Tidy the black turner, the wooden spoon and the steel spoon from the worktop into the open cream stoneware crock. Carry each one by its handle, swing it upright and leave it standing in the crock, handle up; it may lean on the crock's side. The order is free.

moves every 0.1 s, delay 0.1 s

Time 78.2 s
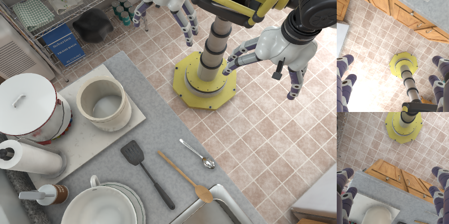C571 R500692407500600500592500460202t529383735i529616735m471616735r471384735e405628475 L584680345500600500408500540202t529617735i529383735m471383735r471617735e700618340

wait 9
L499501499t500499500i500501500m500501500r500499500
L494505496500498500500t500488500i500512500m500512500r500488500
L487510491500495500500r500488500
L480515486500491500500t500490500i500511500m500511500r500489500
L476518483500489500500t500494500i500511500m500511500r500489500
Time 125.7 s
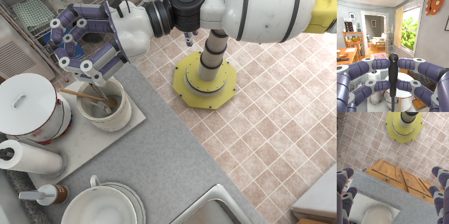C571 R500692407500600500592500460202t529383735i529616735m471616735r471384735e405628475 L436622329406511468467498595015t529521710i529481709m471482709r471520711e632605345

L500509499
L498519499500500499500e497507495
L494529496502500497500e492506497
L489534494503500495500e487502502
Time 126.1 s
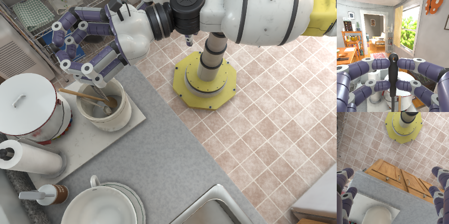C571 R500692407500600500592500460202t529383735i529616735m471616735r471384735e405628475 L435626328406512468468498595015t529521710i529481709m471482709r471520711e631606344

L485541491505500493500e481498507
L483546489506500491500e476494514
L482547488506500490500e472490520
L483547488506499490500e468486526
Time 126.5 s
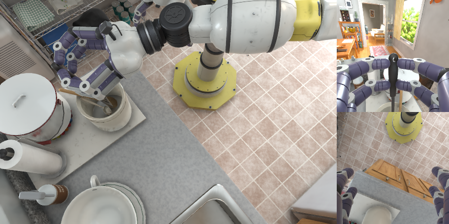C571 R500692407500600500592500460202t529383735i529616735m471616735r471384735e405628475 L429643325407522470468495595015t529521710i529481709m471482709r471520711e624607346

L484545489506499490500e466486529
L485544490505499491500i500516493m500515494r500479486e468496519
L487539491504499492500e476511502
L490536492503499493500e483524487
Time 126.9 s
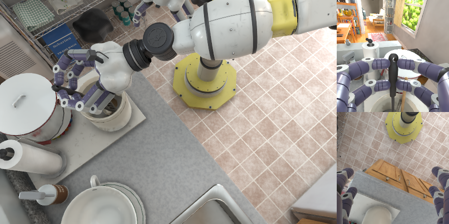C571 R500692407500600500592500460202t529383735i529616735m471616735r471384735e405628475 L422663320411536473467491594015t529521710i529481709m471482709r471520711e611605354

L493530495503499495500e490527482
L495525497502500497500e492520487
L497518498e494512493
L498514500
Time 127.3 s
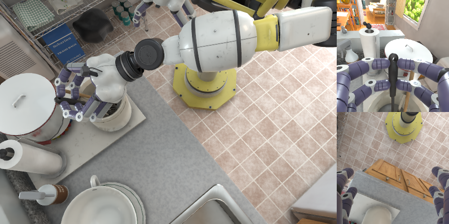C571 R500692407500600500592500460202t529383735i529616735m471616735r471384735e405628475 L419677318414544474466490593015t529521710i529481709m471482709r471520711e606614348

L500507500500499500500
L500502500
hold
hold
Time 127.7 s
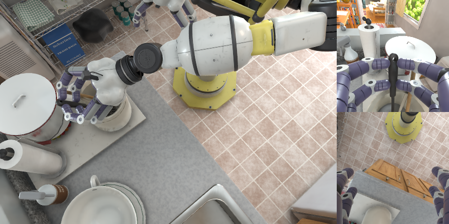C571 R500692407500600500592500460202t529383735i529616735m471616735r471384735e405628475 L418680318414544473466490593015t529521710i529481709m471482709r471520711e605616347

hold
hold
L500502500501500499500
L501504501
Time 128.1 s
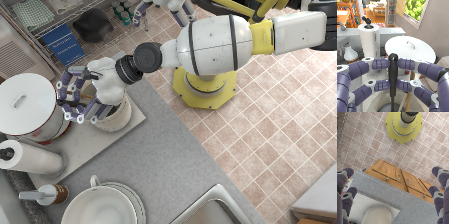C571 R500692407500600500592500460202t529383735i529616735m471616735r471384735e405628475 L418681318415545473466490593015t529521710i529481709m471482709r471520711e605616348

L501506501
L501506500
L500506500
L500500500
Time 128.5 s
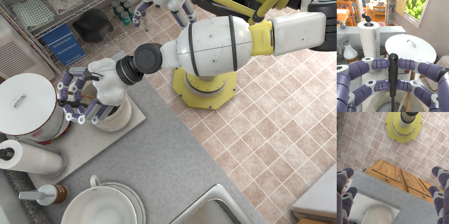C571 R500692407500600500592500460202t529383735i529616735m471616735r471384735e405628475 L419682318415545474466490593015t529521710i529481710m471482709r471520710e605616347

hold
hold
hold
hold
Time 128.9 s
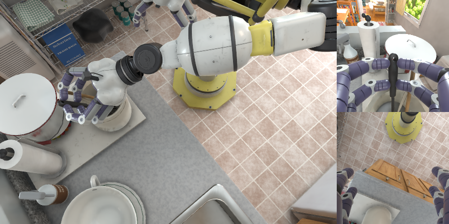C571 R500692407500600500592500460202t529383735i529616735m471616735r471384735e405628475 L419682318415546474466490593015t529521710i529481710m471482709r471520710e605616347

hold
Lt500492494i500509497m500508497r500488493
Lt500499500i500501500m500501500r500499500
Lt500502500i500498500m500498500r500502500
Lt500504500i500496500m500496500r500504500
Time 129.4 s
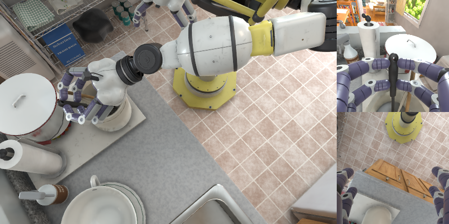C571 R500692407500600500592500460202t529383735i529616735m471616735r471384735e405628475 L419682318415546474466490593016t529522711i529480710m471481710r471521711e605616347

Lt500509499i500491500m500490500r500509499
Lt500508500i500490501m500489501r500510500
Lr500506500
Lt500501500i500497500m500497500
